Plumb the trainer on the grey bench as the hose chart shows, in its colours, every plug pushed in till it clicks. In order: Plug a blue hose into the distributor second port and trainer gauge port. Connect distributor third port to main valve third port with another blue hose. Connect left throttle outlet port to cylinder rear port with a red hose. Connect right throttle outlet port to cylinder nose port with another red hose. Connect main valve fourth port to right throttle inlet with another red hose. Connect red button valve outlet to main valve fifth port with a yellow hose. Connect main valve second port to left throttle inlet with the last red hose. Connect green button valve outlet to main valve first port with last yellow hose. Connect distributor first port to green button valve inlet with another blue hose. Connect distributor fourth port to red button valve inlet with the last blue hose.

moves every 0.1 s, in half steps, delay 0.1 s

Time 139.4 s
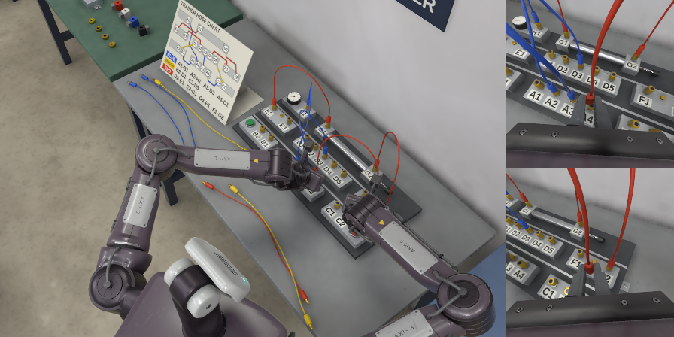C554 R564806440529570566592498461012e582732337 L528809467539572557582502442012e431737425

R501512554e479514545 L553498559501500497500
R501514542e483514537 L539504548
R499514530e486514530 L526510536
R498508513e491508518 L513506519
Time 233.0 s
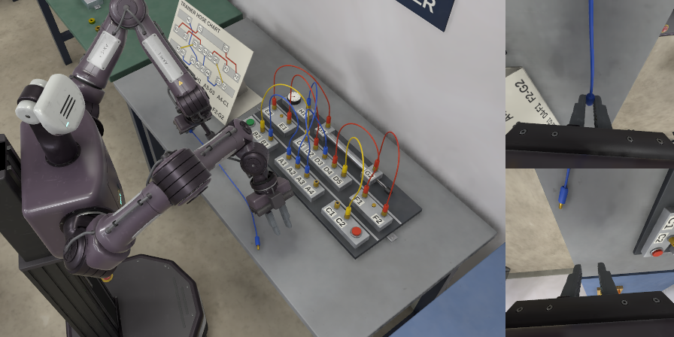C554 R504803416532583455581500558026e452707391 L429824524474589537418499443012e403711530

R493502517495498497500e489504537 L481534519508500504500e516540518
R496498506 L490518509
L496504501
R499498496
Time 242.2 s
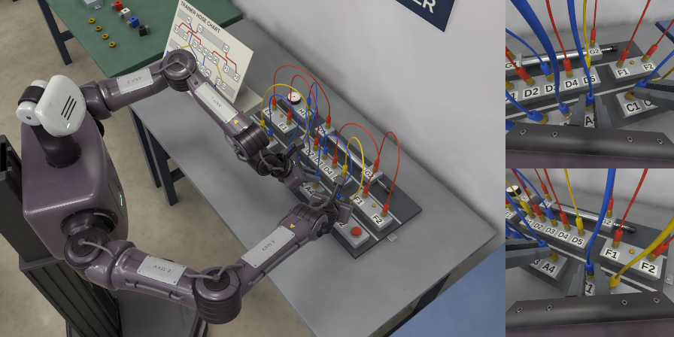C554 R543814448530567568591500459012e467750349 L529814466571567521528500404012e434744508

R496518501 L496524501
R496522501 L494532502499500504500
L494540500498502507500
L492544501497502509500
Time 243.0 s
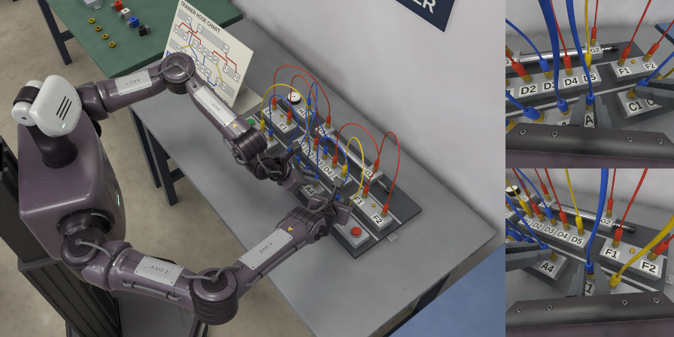C554 R543815447532565569591499459012e467752350 L529817466574564522529499404012e434748508

R494538502493500504500 L492534501498502513500e504504492
R492546501491500505500 L494520502499502511500
R492554501 L496512501499502509500
R489560499490498508500 L496504501
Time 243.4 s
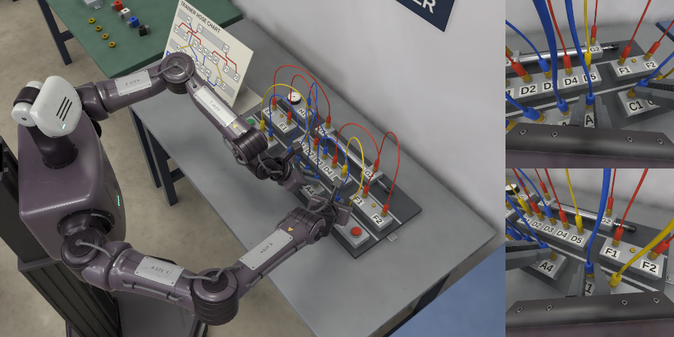C554 R543816448532565569591498459012e467752350 L529817466573565521528500404012e435747508

L496502499
hold
L496502499
R489552499
hold
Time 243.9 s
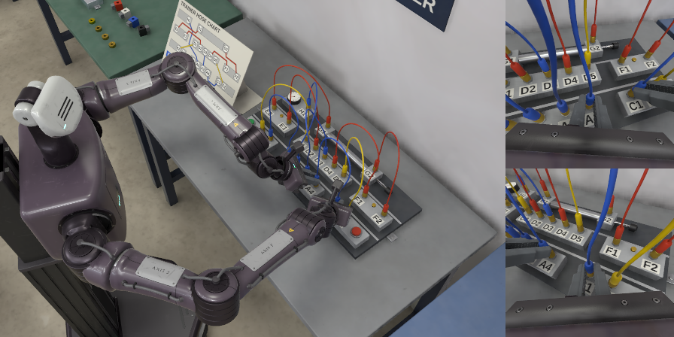C554 R543817447532566569591498459012e467752350 L529817467572566521528500404012e434747508

R489552499490492509500
R489552499490488509500 L496504501
R489552499490504508500
R489552499491520505500
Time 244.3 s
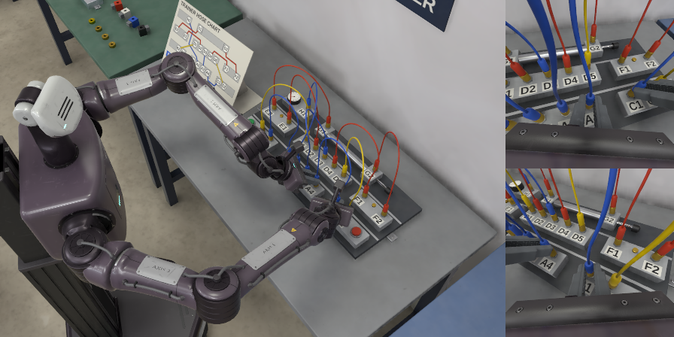C554 R543817448528566570593499463012e468752351 L529817467572566521528499404012e434747508

R487552500492512507500
R487552500490494508500
L496504501501500502500
hold
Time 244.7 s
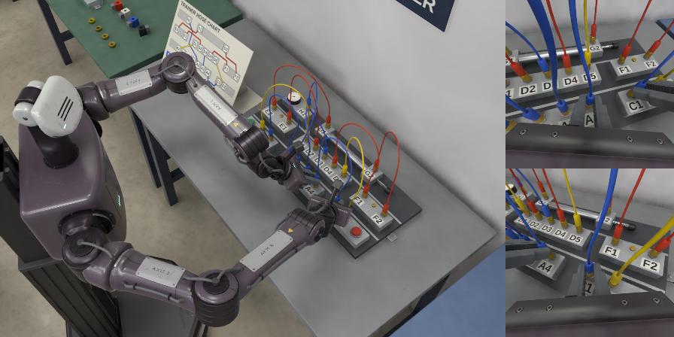C554 R543817448532565568591499458012e467753350 L529817467572566521528499404012e434747508

R487550500490496508500
hold
hold
R492534501495500504500e504502507 L496502501
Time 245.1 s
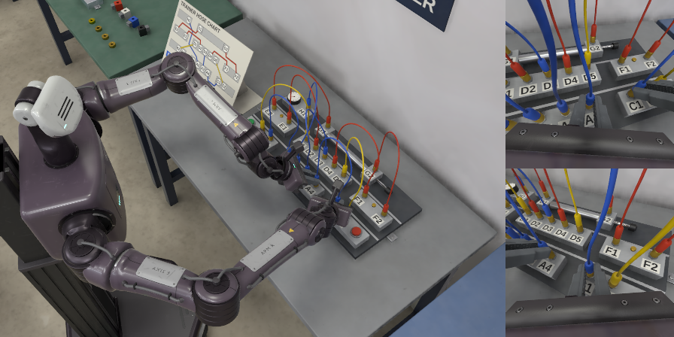C554 R543817448532566569591499459012e467753350 L529817467572566521528500404012e434747508

R494518500498500501500 L496500501500500500500
R496504501498500501500 L496496501e498512507
R496496501 L496494501e502516506
R496492501
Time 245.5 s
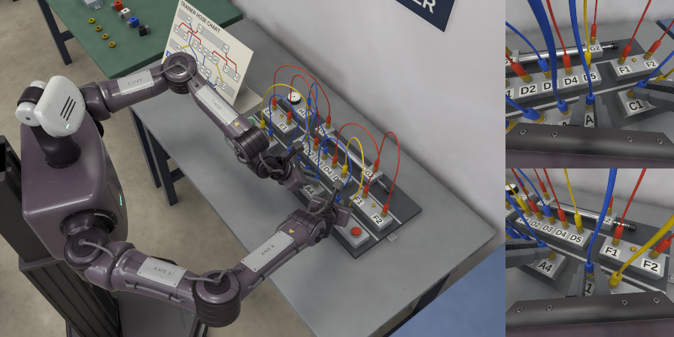C554 R543817448532565569591499458012e467752349 L529817467572566521528500404012e434748509

hold
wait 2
R496492501500500500514 L496492501499500498514
hold
hold
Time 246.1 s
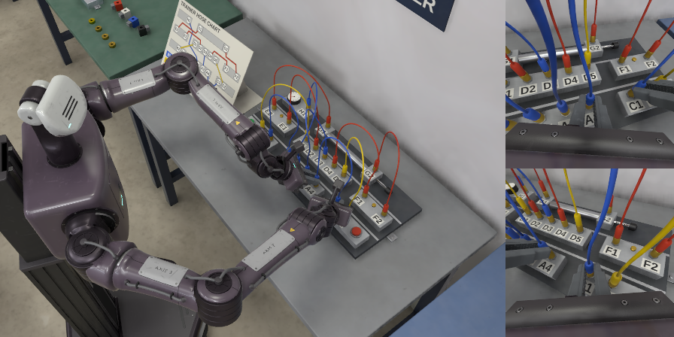C554 R543817448531566568591500459012e467751349 L529817467572567520528499404012e434748510

hold
hold
hold
R492502490500500500500 L487502500
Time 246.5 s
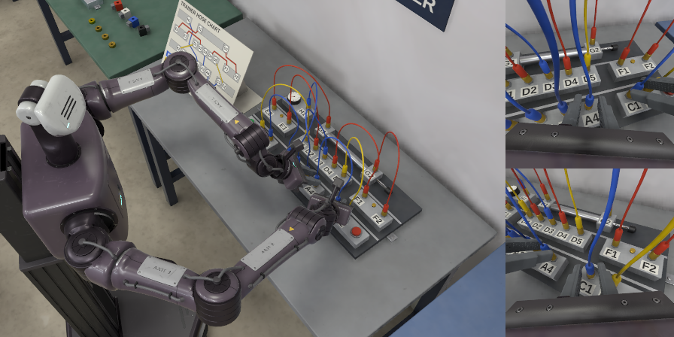C554 R543816448532566568591499458026e467751349 L529815466572566521528499404026e434748510

R484492471 L467492494
R476480451 L446478488500504500500
R469470437 L430470485502512499500
R466468429 L422468485500518500500e476478543
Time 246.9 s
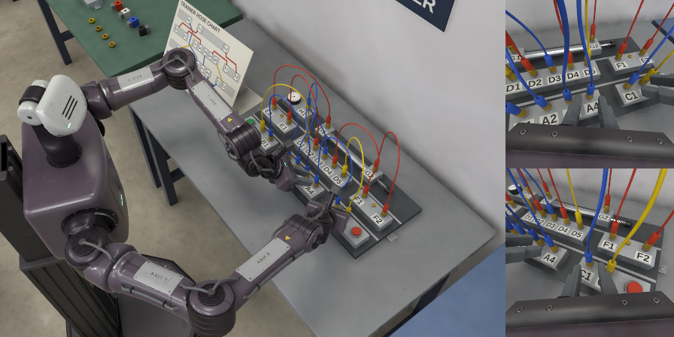C554 R541814442532565569591499458026e464750342 L523814465572566520527499404026e433747512

R467468424 L418468487500522500500e470478550
R470468421 L417468489500524500500e465482553
R472466421 L415468492500522500500e460482553
R471468425500500500534 L420468494500520500534e464482543
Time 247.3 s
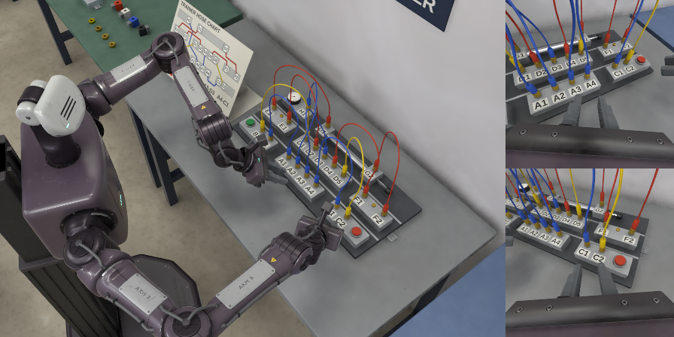C554 R533806423532565569591499458026e454748328 L504806462575566507509499400026e426742524

R474472433 L429472496501518502500
R479476442 L438478497501516502500
R485480454 L449480500500512500500
R488486468 L463486502498508501500
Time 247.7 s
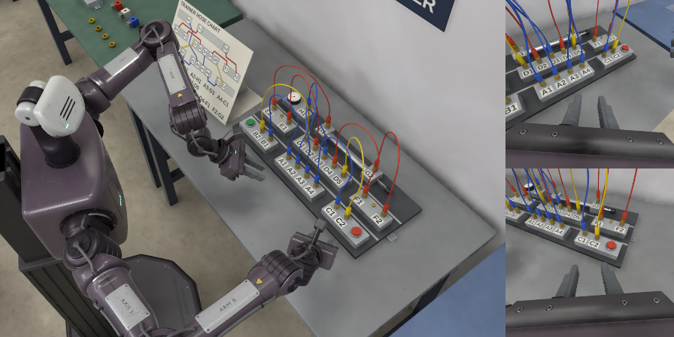C554 R529800408532565569591499458043e444749317 L489800461575566497496500400029e418739532

R493492485
hold
hold
hold
